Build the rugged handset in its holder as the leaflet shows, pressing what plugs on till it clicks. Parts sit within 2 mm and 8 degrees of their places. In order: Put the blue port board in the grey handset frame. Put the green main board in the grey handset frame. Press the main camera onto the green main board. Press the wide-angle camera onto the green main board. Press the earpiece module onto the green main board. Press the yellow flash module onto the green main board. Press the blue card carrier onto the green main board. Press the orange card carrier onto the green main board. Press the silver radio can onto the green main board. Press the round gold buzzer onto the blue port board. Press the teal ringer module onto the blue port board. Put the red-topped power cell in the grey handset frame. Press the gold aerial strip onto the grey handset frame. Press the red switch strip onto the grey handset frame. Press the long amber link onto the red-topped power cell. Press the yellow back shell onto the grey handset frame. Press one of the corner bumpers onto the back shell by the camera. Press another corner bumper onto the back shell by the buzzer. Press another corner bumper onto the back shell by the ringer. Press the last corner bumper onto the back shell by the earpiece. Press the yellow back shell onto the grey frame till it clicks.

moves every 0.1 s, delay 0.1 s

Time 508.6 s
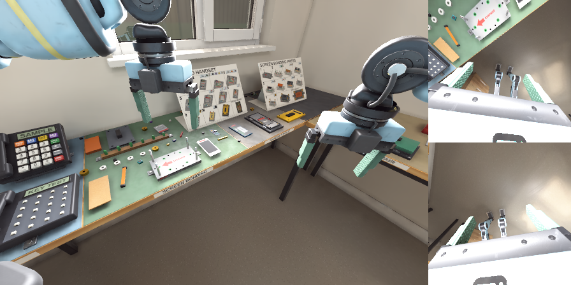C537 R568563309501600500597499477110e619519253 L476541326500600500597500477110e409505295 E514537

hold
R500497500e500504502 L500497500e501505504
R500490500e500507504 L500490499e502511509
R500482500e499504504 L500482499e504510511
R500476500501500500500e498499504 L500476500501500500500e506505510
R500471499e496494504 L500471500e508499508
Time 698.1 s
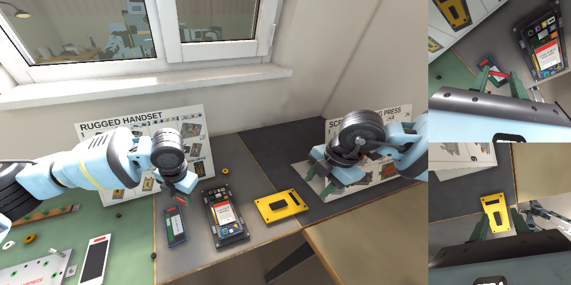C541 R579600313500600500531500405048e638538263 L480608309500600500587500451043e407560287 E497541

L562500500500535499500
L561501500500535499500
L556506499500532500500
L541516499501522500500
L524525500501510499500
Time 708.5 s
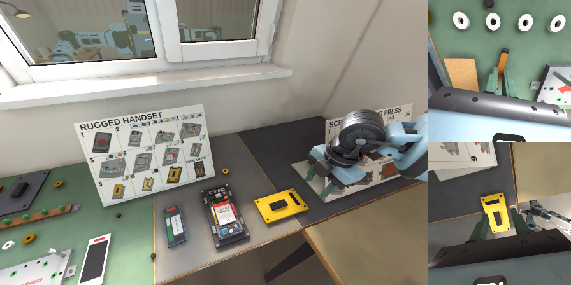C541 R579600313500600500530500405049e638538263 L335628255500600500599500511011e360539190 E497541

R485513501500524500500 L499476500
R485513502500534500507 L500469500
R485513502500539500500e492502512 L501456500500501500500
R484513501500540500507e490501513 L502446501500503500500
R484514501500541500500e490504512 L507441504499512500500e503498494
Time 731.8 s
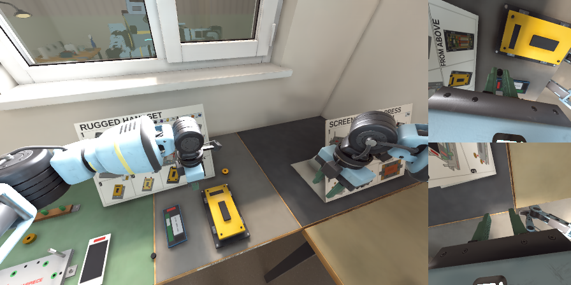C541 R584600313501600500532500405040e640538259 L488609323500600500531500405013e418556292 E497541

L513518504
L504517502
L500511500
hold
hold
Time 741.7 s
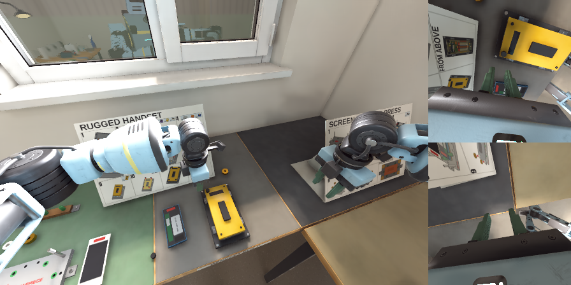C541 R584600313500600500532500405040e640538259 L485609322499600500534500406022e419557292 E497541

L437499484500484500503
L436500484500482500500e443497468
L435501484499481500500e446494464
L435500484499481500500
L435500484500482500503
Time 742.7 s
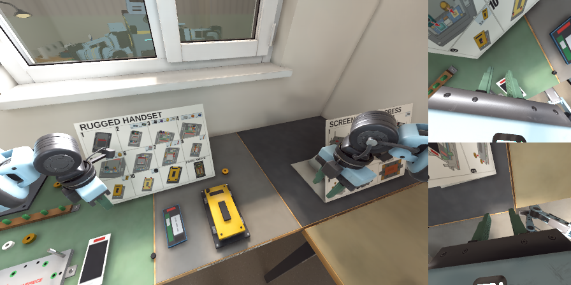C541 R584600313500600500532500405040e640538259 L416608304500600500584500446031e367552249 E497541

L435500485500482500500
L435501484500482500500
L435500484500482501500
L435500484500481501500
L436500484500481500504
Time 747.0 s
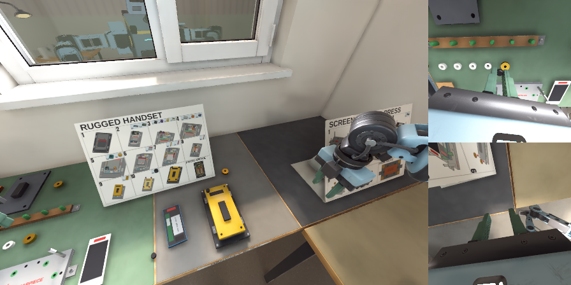C541 R584600313501600500532500405040e640538259 L360609291500600500600500504013e357542214 E497541

L565500518500516499500
L565500517500516499500e505512533
L564500517500516500500e507513536
L564500517500516500500e511514542
L566501515500516499500e515515545
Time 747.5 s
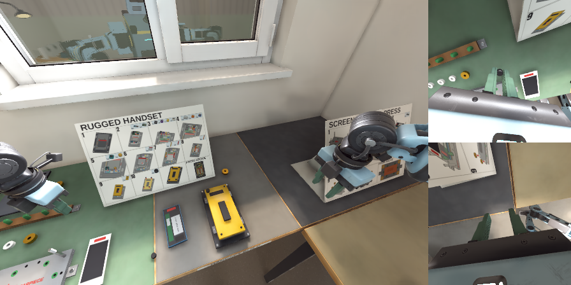C541 R584600313501600500532500405040e640537259 L395609300500600500596500473013e359549230 E497541

L565499514500515499500
L565500509500515500500
L566500504500516500500
L567500499500516499500
L567500495500516499500e532510541
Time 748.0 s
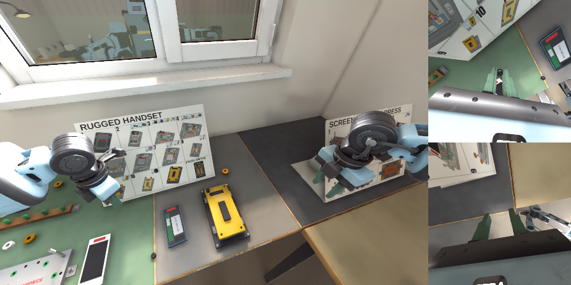C541 R584600313501600500532500405040e640538259 L431608305500600500584500446013e370557254 E497541

L566500492500516500500e536508541
L566500491500516500500e541508540
L566500490500516499500e546509538
L565499491500516499500e550507535
L566500491500516499500e555506532
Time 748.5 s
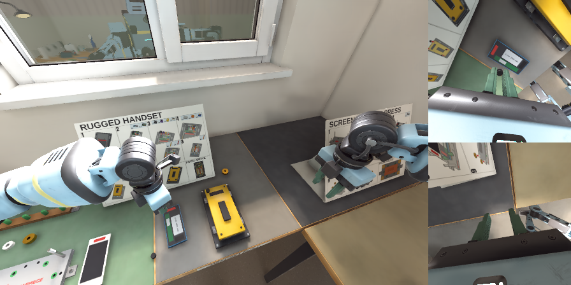C541 R584600313501600500532500405040e640537259 L466608301500600500565500424013e391562276 E497541

L566500491500516500500e558504528
L566500490500516500500e561501524
L566500491501515499500
L565500491501514499500
L561501491500512499500
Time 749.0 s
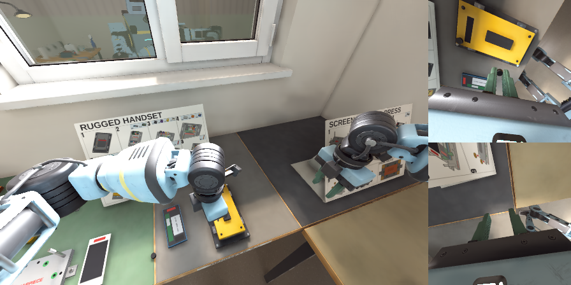C541 R584600313501600500532500405040e640538259 L502609297500600500540500408013e423564291 E497541

L551507492500507500500
L539514495
L522519497
L507520499500500499500
L500513500
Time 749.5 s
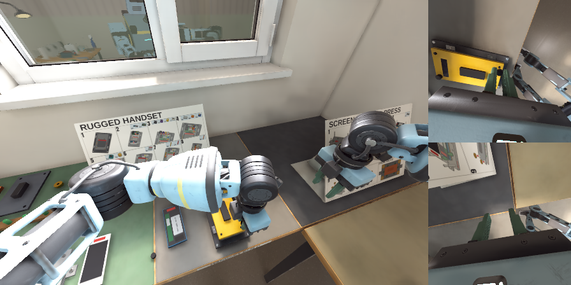C541 R584600313500600500532500405040e640538259 L523615294499600500531500405013e447566292 E497541

hold
hold
R501500500
hold
hold
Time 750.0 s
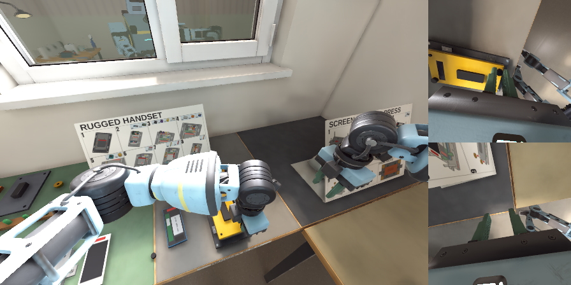C541 R585600313500600500532500405040e640538259 L523617294500600500531500405013e447568292 E497541

hold
L498503500
L497506500
L498506500
L500505500
L500505500
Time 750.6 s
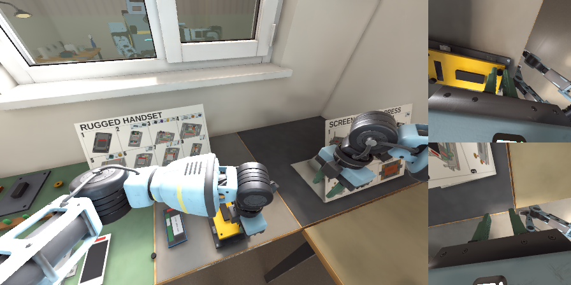C541 R585600313500600500532500405040e640538259 L522619294500600500531500405013e446569291 E497541

L500504500
hold
L499501501
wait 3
L499501500500500500510
L499501500500500500506
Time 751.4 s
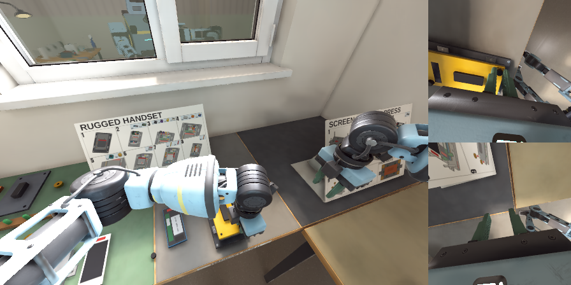C541 R585600313500600500532500405040e640538259 L522620294500600500531500405013e446570291 E497541

hold
hold
L501498500
L501494500
L500490500
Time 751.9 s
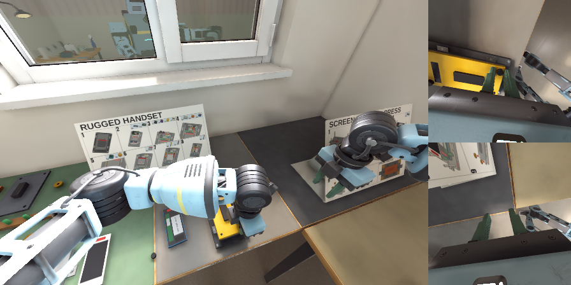C541 R585600313500600500532500405040e640538259 L522621294500600500531500405019e445570291 E497541

L500492500
hold
hold
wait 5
L500500500500500501481
L500500500500500502500
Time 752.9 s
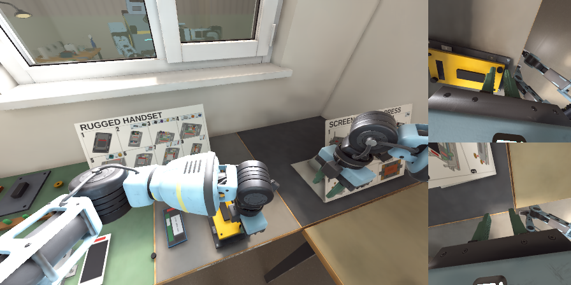C541 R585600313500600500532500405040e640538259 L522618294500600500531500405019e446569291 E497541

L501501500
hold
L500502500
L499503500
L500504500
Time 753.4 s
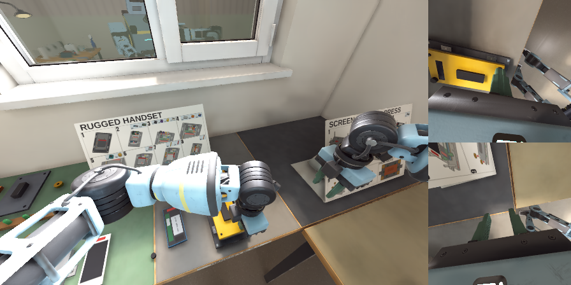C541 R585600313500600500532500405040e640538259 L523618294498600500531500405000e447569291 E497541

L500504500
L500505500
L500508500
L500512499
L500515499
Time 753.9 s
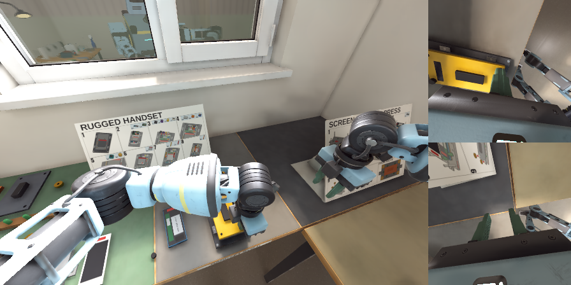C541 R585600313500600500532500405040e640538259 L523619294499600500531500405000e447569291 E497541

L500515500499500501500
hold
hold
hold
hold
L500509500e499501500
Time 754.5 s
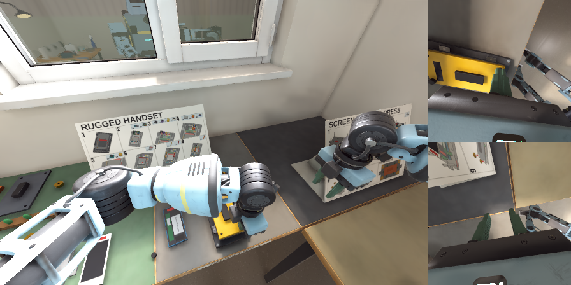C541 R585600313501600500532500405040e640538260 L523620295498600500531501405000e447569292 E497541

L500503500e499498501
L500496500e499496501
L500489500
L496480500
L489476500
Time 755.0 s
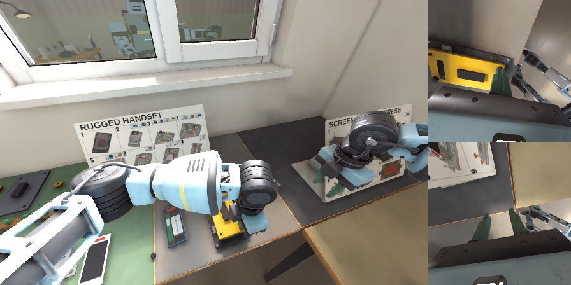C541 R585600313500600500532500405040e640538259 L522616294498600499531500405000e447567292 E497541

L473477502
L456481503
L444487504500500499500
L440491504
L439493504e440494488
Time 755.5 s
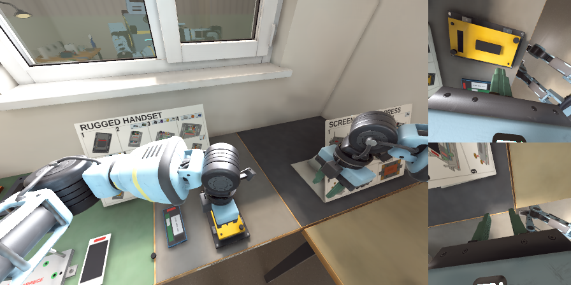C541 R585600313500600500532500405040e640538259 L502606295499600500531500405000e430563292 E497541

L439494503e441492483
L440494503500500500500e442492478
L440494504
L441494504
L444494504500500500500
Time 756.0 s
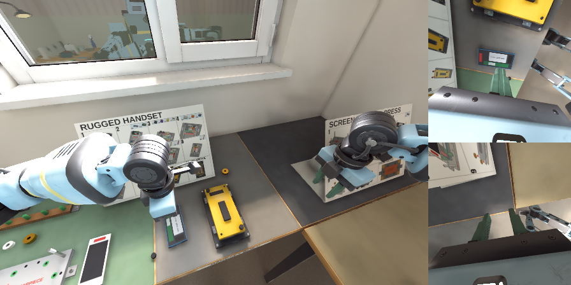C541 R585600313500600500532500405040e640538259 L469602297500600500531500405000e398560282 E497541

L451495503
L460496502
L470497502
L479498502
L489499501
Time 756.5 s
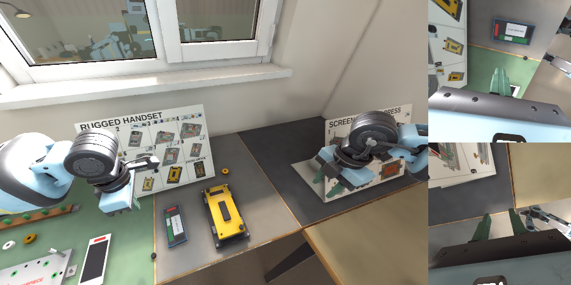C541 R585600313500600500532500405040e640538259 L447600298500600500531500405000e378556266 E497541

hold
L500500500
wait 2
B500503498
B500508494
B500514490
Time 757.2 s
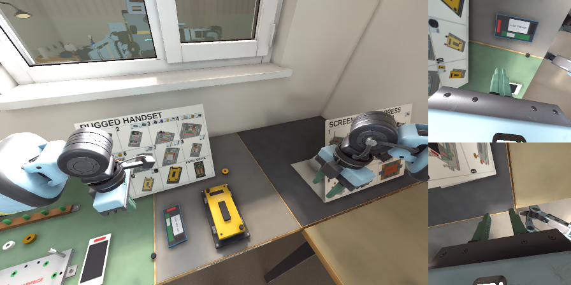C541 R584600313500600500532500405040e640538259 L445600298500600500531500405000e376556264 E497541

B501519487
B501524483
B501528480
B501531477
B501534476
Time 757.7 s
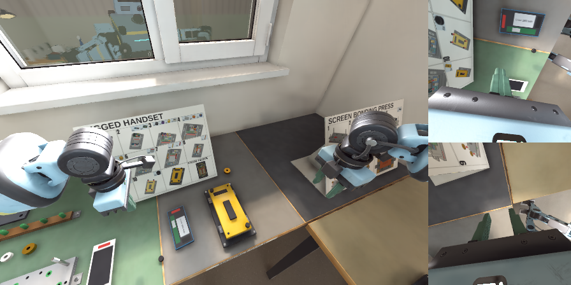C541 R585600313500600500532500405040e640538259 L445600298500600500531500405000e376556264 E497541

B501536474
B501536474
B501535474
B501534475
B501533477
